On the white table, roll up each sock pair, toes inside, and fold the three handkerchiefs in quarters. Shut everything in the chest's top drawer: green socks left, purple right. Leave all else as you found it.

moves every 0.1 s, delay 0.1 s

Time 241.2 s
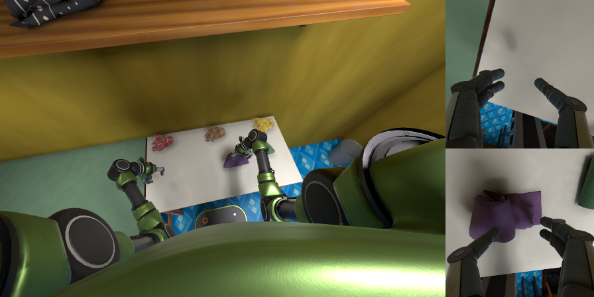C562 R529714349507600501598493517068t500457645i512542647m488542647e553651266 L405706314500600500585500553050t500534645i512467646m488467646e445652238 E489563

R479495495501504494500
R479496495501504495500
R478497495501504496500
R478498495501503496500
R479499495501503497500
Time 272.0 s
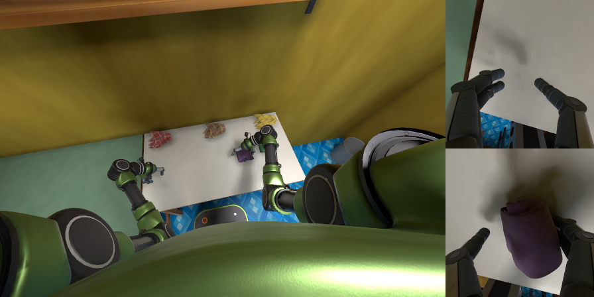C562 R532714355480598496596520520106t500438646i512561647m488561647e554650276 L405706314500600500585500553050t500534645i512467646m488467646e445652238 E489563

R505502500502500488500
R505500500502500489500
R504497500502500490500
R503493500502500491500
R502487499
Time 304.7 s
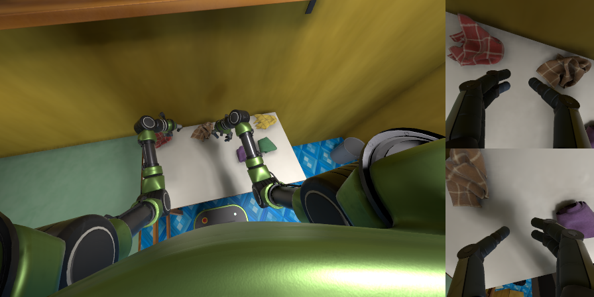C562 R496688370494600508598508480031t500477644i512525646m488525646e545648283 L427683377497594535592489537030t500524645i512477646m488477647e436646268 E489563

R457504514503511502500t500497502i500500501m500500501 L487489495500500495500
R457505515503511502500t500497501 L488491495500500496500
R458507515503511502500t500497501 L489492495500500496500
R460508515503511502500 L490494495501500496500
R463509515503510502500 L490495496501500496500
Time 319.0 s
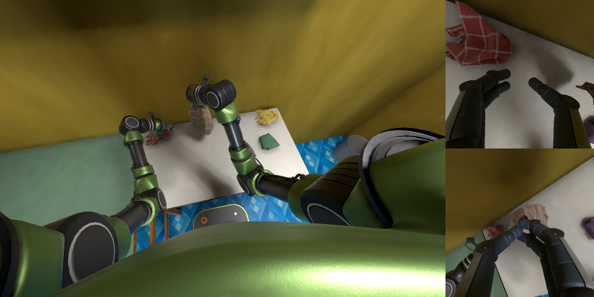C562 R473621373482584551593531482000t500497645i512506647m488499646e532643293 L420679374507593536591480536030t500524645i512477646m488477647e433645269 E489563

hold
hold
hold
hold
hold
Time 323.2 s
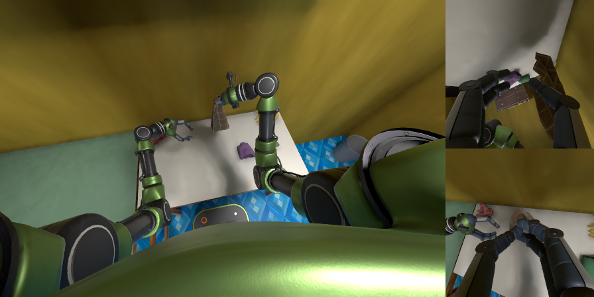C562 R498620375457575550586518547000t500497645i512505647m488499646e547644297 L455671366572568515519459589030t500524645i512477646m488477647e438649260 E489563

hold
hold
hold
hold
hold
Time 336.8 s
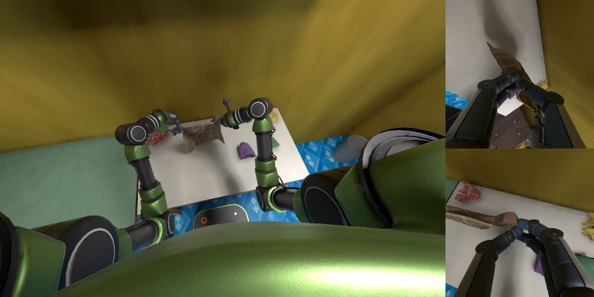C562 R500641365465577553583499556000t500497645i512504647m488499646e549650278 L449641355532587537524455586000t500502644i512496647m488496647e442651251 E489563

hold
R501500495 L500500496
R502501491 L501501491
R504504484500500501500 L502503484
R505507480 L503506480
R505513482499499500500 L502512482
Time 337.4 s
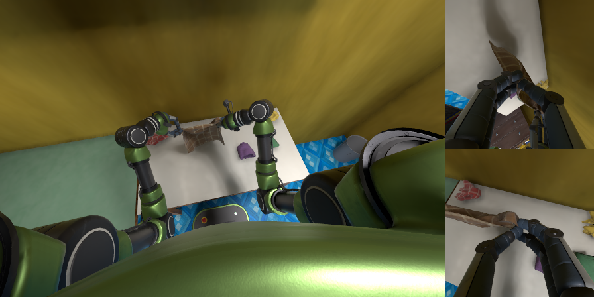C562 R501642361464577553583500556000t500497645i512504647m488499646e551651274 L449642350532587537524455586000t500502644i512496647m488496647e443651246 E489563

R503519489 L501519488
R501524499498498499500 L500524499499500501500
R499526508497498498500 L499525508
R498525514496497497500 L498526514
R497524518496497497500 L497524517499499500500
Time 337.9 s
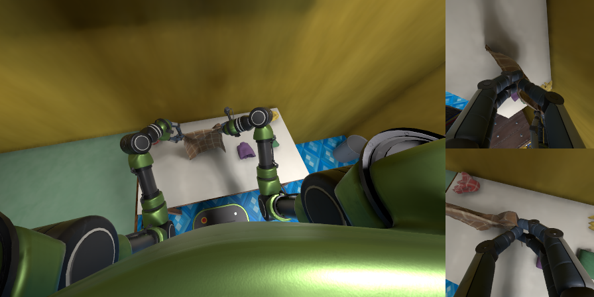C562 R501651361464579550582500558000t500497645i512504647m488499646e551651271 L449651351531588536524456586000t500502644i512496647m488496647e444652242 E489563

R496522519496497497500 L496523518499500500500
R496520520496498497500 L496521520499500501500
R495519521496498497500 L495519521499500501500
R495518523496498497500 L495518523
R495518524496498497500 L495518523498500500500
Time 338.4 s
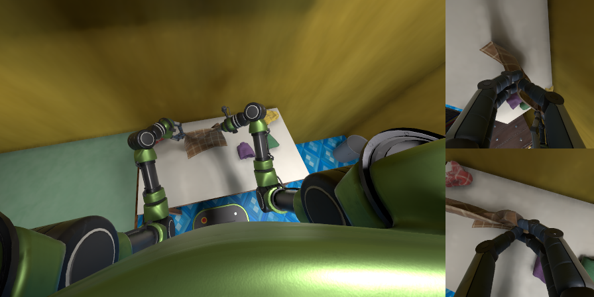C562 R499660370466583544580500561000t500497645i512505647m488499646e549650279 L447659359531589535524457587000t500502644i512496647m488496647e443651247 E489563

R495517524496498497500 L495517523
R495517523496498496500 L496518523498500501500
R495517523496497496500 L496518523
R496518523496497496500 L496518523498500501500
R496518522496498497500 L495518522498500501500
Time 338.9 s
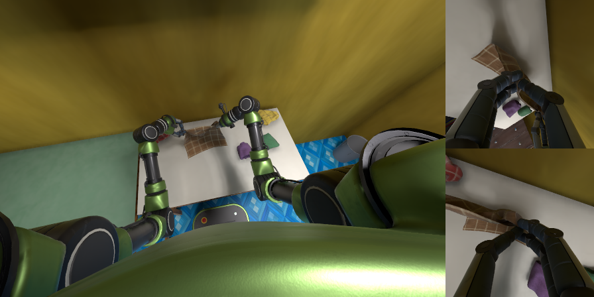C562 R497668380469588537577500564000t500498644i512505647m488499646e547647290 L445668370530590532524460588000t500502644i512496647m488496647e442650254 E489563

R496518522496498497500 L495518522498500501500
R495518523497498497500 L495518523498500501500
R495518523497498497500 L496518523498500501500
R495518523497498497500 L496518523498499501500
R495517522496499497500 L496517522498499501500
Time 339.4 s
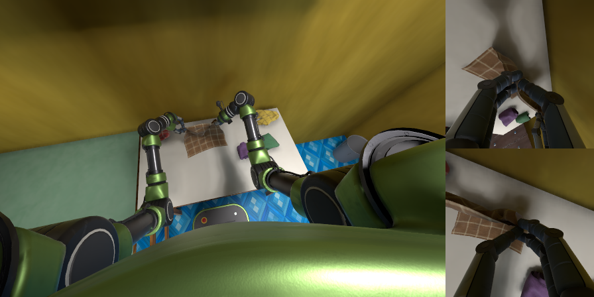C562 R496675389472590532576500565000t500498644i512505647m488499646e544642300 L443675378529591529525463590000t500502644i512496647m488496647e440648263 E489563

R496516521497499497500 L496516520
R497513517497499497500 L497513517498500501500
R498509512 L498510512
R499505507499499499500 L499506507
hold
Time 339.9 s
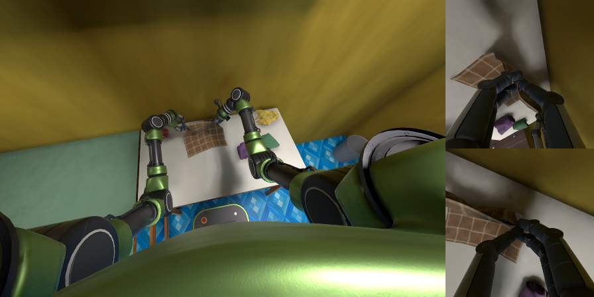C562 R494680395474592528575500566000t500498644i512505647m488499646e542638307 L442680384528592527525466591000t500502644i512496647m488496647e439646269 E489563

hold
L500499499
hold
hold
R499500499 L498500505
R499501500 L497500510
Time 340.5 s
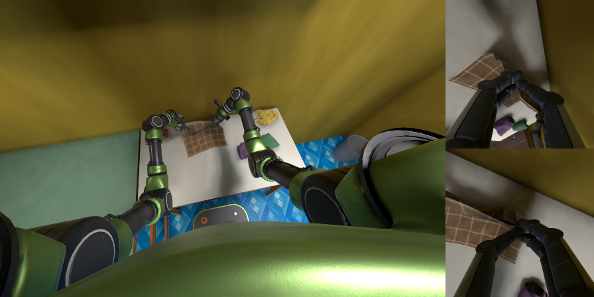C562 R494681396474592528575500567000t500498644i512505647m488499646e542638308 L442681385528592527525466591000t500502644i512496647m488496647e439646270 E489563

R499502500 L496500514
R499503500500500499500 L496500516500500499500
R499503500 L496500517
R499503499 L496500515
L497499511
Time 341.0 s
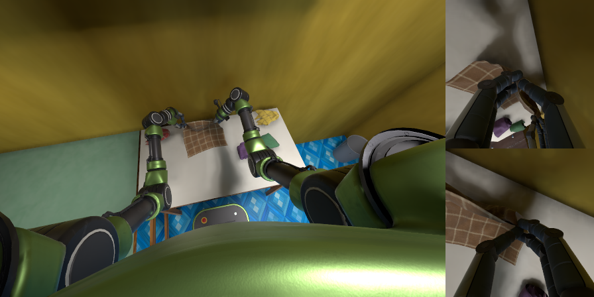C562 R494682396475593528575500567000t500498644i512505647m488499646e542637308 L440681392529592527525466591000t500502644i512496647m488496647e437643276 E489563

hold
hold
R500499499
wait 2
L501499496
R501500498 L502499491
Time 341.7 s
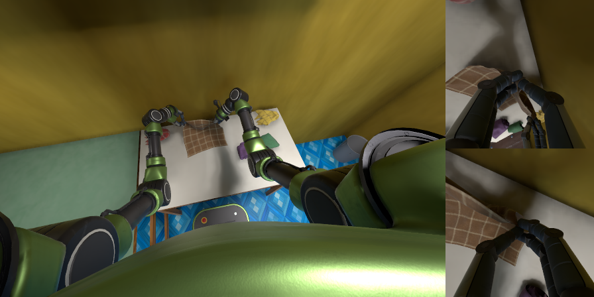C562 R493682396475593528575500567000t500498644i512505647m488499646e541637308 L440681393529592527524466591000t500502644i512496647m488496647e437642277 E489563

R501500496 L504499484501500500500
R502501494501500501500 L505499479
R502502492 L506500474502500500500
R502503490 L507500472502500500500
R502504489 L508501471502500500500
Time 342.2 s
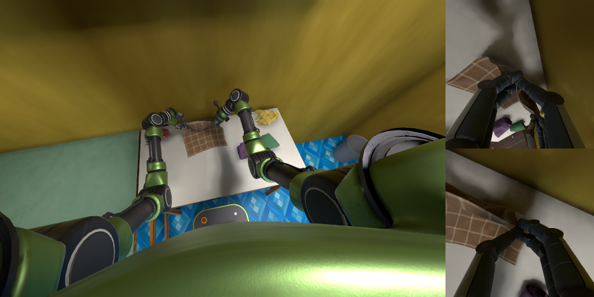C562 R494683394474592529575500567000t500498644i512505647m488499646e542639306 L441681387529591528524464590000t500502644i512496647m488496647e439646269 E489563

R503505488501500501500 L508501471503500500500
R503506487 L508503471503500500500
R504508485501499501500 L508504471504499500500
R504509483 L508506472504499499500
R505510482 L508508472504499499500
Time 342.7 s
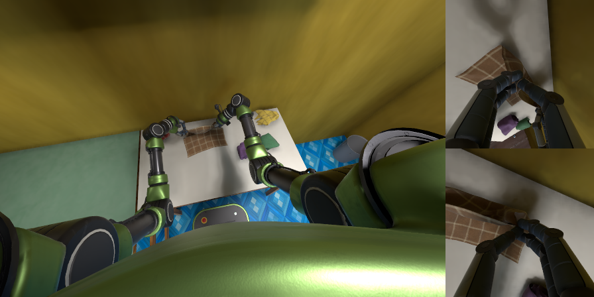C562 R495686390473592530574500567000t500498644i512505647m488499646e544642300 L444682376529590533524460589000t500502644i512496647m488496647e442650256 E489563

R504511482501499501500 L508510473504499500500
R504512482 L508511473504499500500
R504512483501499501500 L508513474505498500500
R504512484501499501500 L508514475505498500500
R503512485501498501500 L507517476505498500500
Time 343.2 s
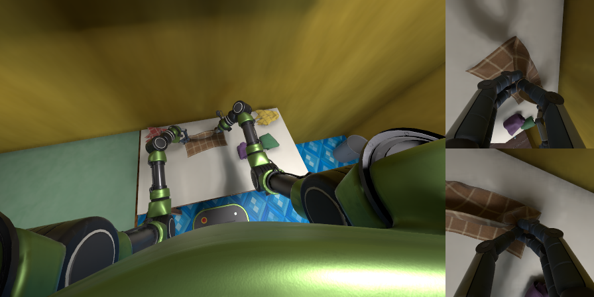C562 R497691383472591530573500568000t500498644i512505647m488499646e545645294 L448687364528588539522455586000t500502644i512496647m488496647e444651242 E489563

R503513485 L507518477505498500500
R503514485 L506519478505498500500
R503516485500499500500 L506521480505498500500
R503516485501498500500 L506521482505498501500
R503516486 L505521484505497501500
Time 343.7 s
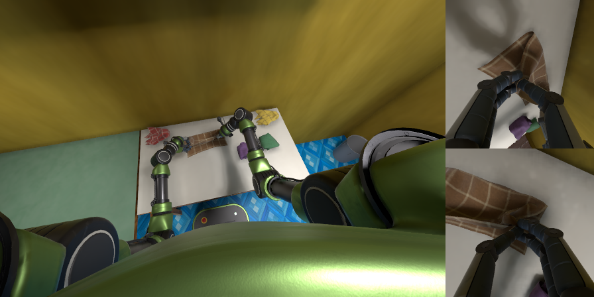C562 R498697377471591530572500569000t500498644i512505647m488499646e547647288 L450695357527585546519449584000t500502644i512496647m488496647e446651231 E489563

R503514488 L504518487
R502511492500499500500 L502514490503498501500
R502507494 L501509494
hold
hold
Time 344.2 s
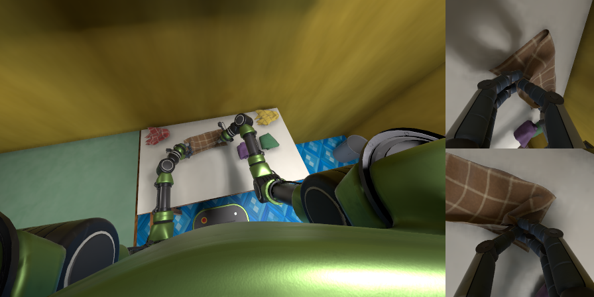C562 R499701374470591530571500570000t500498644i512505647m488499646e547648286 L451701353525583550518446582000t500502644i512496647m488496647e447651227 E489563

hold
hold
R501501498 L500500497
R502502497 L500502496
R503504497 L500503494
R503504497 L500504494
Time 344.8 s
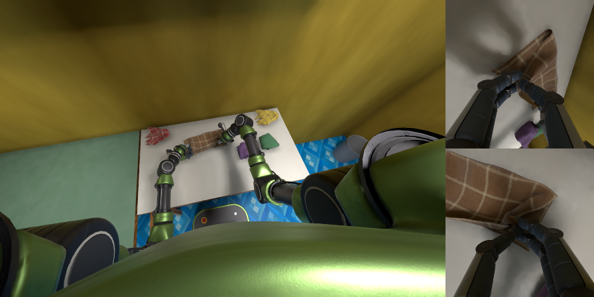C562 R499702373470591530571500571000t500498644i512505647m488499646e548648285 L451702352525583550518446582000t500502644i512496647m488496647e447651226 E489563

R502503497
hold
L500500498500500499500
hold
hold
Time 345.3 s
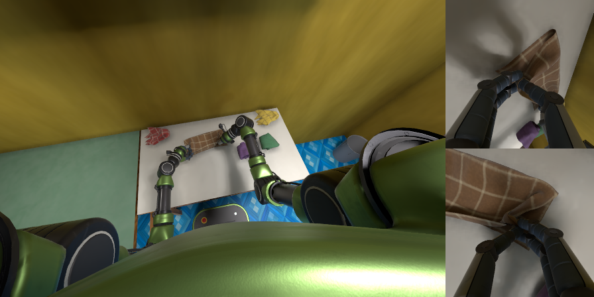C562 R500703373470591530571500570000t500498644i512505647m488499646e548648284 L451702351525583550518446582000t500502644i512496647m488496647e447651225 E489563

hold
Rt500518489i500483491m500486492 L499499499499500501500t500482489i500516490m500518490
R501499499t500501496i500498496m500502497 L499499498498500501500t500498497i500501497m500502496
R502498499t500482501i500515500m500515500 L499498497497500501500t500518501i500489498m500488499
R502498498t500476502i500521500m500521501 L499498497497500501500t500525502i500482500m500483500
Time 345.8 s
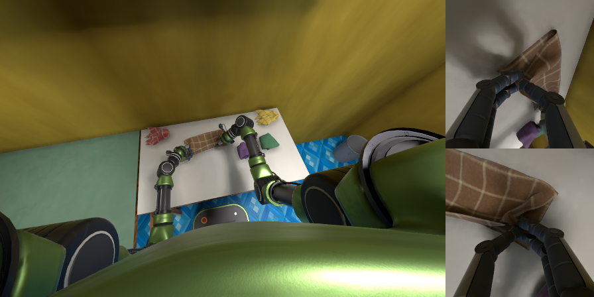C562 R500703373470591530571500570000t500494643i512508646m488503645e548648284 L451702351525584548518447583000t500505643i512494646m488493646e447651225 E489563

R502497498t500476502i500520500m500517501 L498497497497500501500t500525502i500477500m500478500
R502497498500501500500t500488501i500511500m500515501 L498497496496501501500t500513501i500485501m500486500
R503496498t500496500m500509500 L498497496496501501500t500504500i500493500m500493500
R503496498499501499500 L498497496496501501500
R503495497 L499496496497502501500t500499500
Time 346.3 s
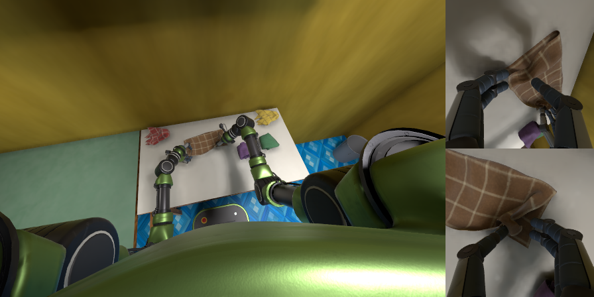C562 R501702372471591530572500570036t500473646i512526646m488525646e548649284 L450701350524587543520452586037t500528646i512474646m488474647e447651226 E489563

R503494497499501499500 L498495496497502501500
R503493497499501499500 L498494495497502501500
R504492497498501498500 L498493495497502501500
R505486496498503498500 L498487494496503501500
R507480496497505497500 L496481493495504502500
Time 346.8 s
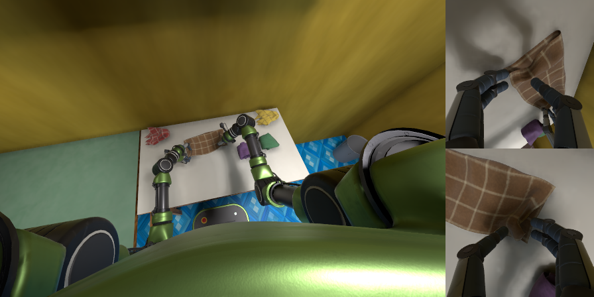C562 R502699371473592528573500569036t500473646i512526646m488526646e548649283 L449699348524589539523456587036t500527646i512474646m488474647e447651226 E489563

R508475496497507497500 L495475493494505502500
R509473496496508497500 L494473492494506502500
R509473495496509497500 L494472492494507502500
R508474496496508497500 L494474492494506502500
R506481496497506498500 L496481494
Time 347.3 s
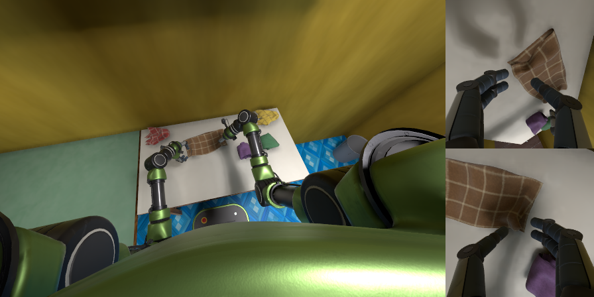C562 R506689370480594526580500561036t500473646i512526646m488526646e549649282 L447689345524592530531464588036t500527646i512474646m488474647e447651229 E489563

hold
L499495498499501500500
R501498499 L500498499
hold
hold
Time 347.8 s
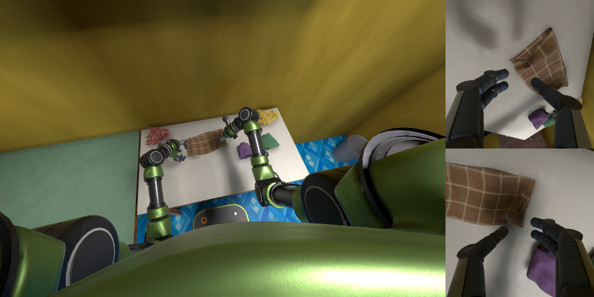C562 R507686369482595525581500558036t500473646i512526646m488526646e549649282 L446686344525593527533466588036t500527646i512474646m488474647e447651230 E489563

hold
R495499500499501499500 L498499500500501501500
R490500500498502499500t500504499i500497500m500497500 L494498501500503502500
R481500501497504498500t500502500i500498500m500498500 L488496503500505504500
R474502502495506497500t500504499i500497499m500497499 L482494505500506506500
R468502503494507496500t500499500i500500501m500500501 L476493507500507508500
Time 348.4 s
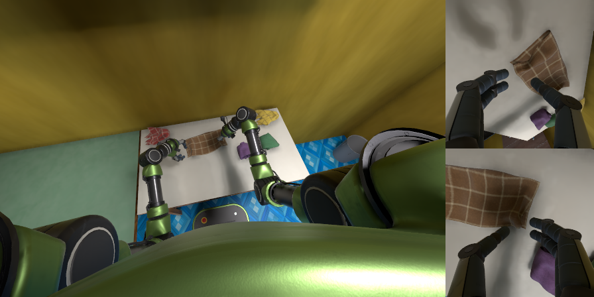C562 R502687370484596523583500555032t500475645i512524646m488524646e547648285 L443686345522594526537467587036t500527646i512474646m488474647e447651233 E489563

R466504504493508496500t500500501i500500501m500500501 L473492508499508509500
R465505503493509496500t500499501 L471493508499509510500
R466507503493510496500 L469492509499510510500
R467509503492510496500 L468493509499511511500
R469510503492510496500 L467494510500511511500
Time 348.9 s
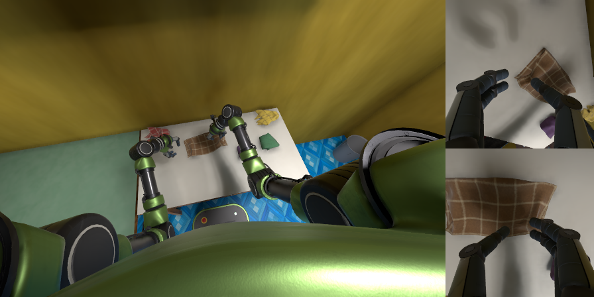C562 R487690371494599513590500543032t500475646i512524647m488524647e541645292 L430683349512597522554475581036t500527646i512474646m488474647e444652242 E489563

R472511503492509496500 L467494510501513511500
R476513503493508497500 L467495511502514511500
R479515503494507498500 L467495510503516511500
R481518503495507499500 L468496510504518510500
R484521502496506499500 L468496510505518510500
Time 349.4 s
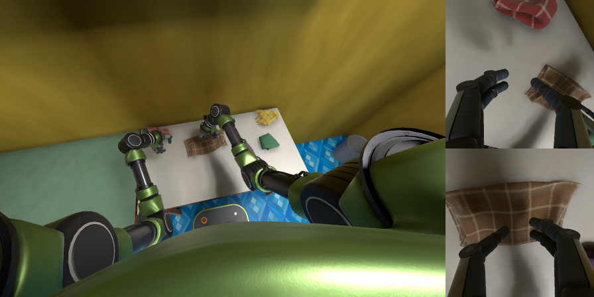C562 R479695372499600505594500534032t500475646i512524647m488524647e535641298 L418681353503597524570481568036t500527646i512474646m488474647e439651251 E489563

R486522502496505499500 L470497509505517509500
R490520501497504499500 L475497508504514508500
R493515500498503499500 L481498506503511506500
R497509499
hold
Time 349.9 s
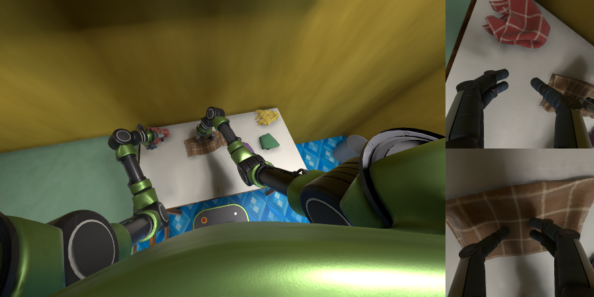C562 R474703373501600500596499529032t500475646i512524647m488524647e532639301 L408681356498596529584486553036t500527646i512474646m488474647e435649257 E489563

L499499499
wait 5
R501499500
hold
hold
R501499500
hold
hold
R501500499
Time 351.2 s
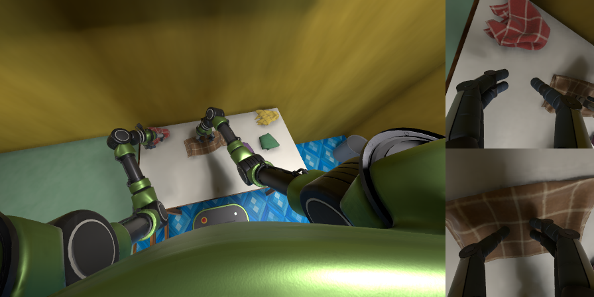C562 R474703373501600500596499528032t500475646i512524647m488524647e531639302 L408681356498596529584486552036t500527646i512474646m488474647e435649257 E489563

R501501499
R501502499
R501502499
R501502499
R500502499
R500502499
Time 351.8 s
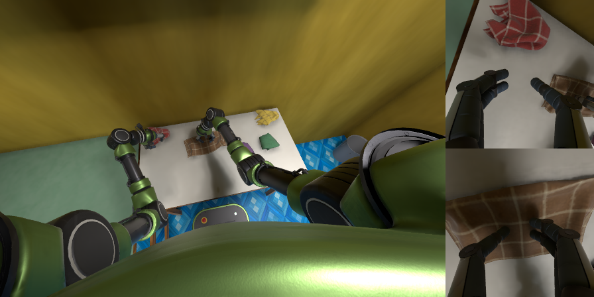C562 R474704373501600500596499528032t500475646i512524647m488524647e531639302 L408681356498596529584486552036t500527646i512474646m488474647e435649257 E489563

R500502499
R501502499
R501502499
R501502499
R501503499
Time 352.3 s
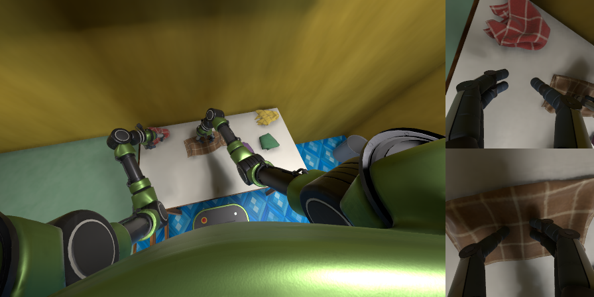C562 R474705373500600500596499528032t500475646i512524647m488524647e531639302 L408681356498596529584486552036t500527646i512474646m488474647e435649257 E489563

hold
R501499499i500500499m500500499
hold
hold
hold
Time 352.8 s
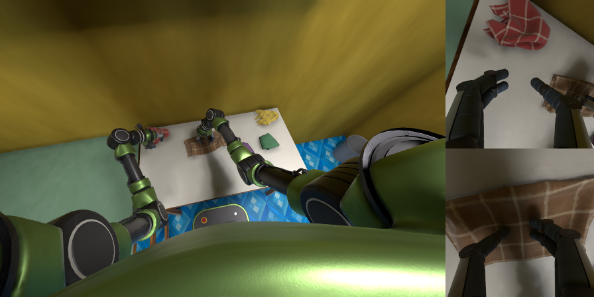C562 R474705373500600500596499528032t500475646i512524646m488524646e531639302 L408681356498596529584486552036t500527646i512474646m488474647e435649257 E489563

Rt500500499
hold
Rt500502499i500499500m500499500
R501500500t500504500i500496500m500496500
R501502500
R501503500t500503500i500496500m500496500
R501503499t500504500i500496500m500496500
